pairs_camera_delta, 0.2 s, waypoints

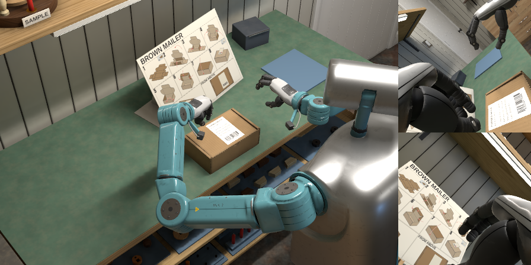R 216 -125 1892, -45 14 88, -46 -88 -10, 48, tips 15 15 124, 21 78 125, 4 78 125. L 17 -41 1796, 14 43 89, -49 81 -32, 8, tips 15 -35 125, 21 -58 125, 4 -58 125. Base. Camera 2197, -1 -72 -69

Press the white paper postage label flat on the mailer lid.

R: position x=+0 y=+0 z=+0 rotation rx=+0.1 ry=-0.1 rz=+0.0 grip=+1 thumb thumb_x=-1 thumb_y=-1 thumb_z=-1 index index_x=+0 index_y=-1 index_z=+0 middle middle_x=+0 middle_y=+0 middle_z=+0 | L: position x=+0 y=+0 z=+0 grip=+1 thumb thumb_x=+0 thumb_y=+0 thumb_z=+0 index index_x=+0 index_y=+0 index_z=+0 middle middle_x=+0 middle_y=+0 middle_z=+0 | base forward=+0 left=+0 turn_left=+0.0
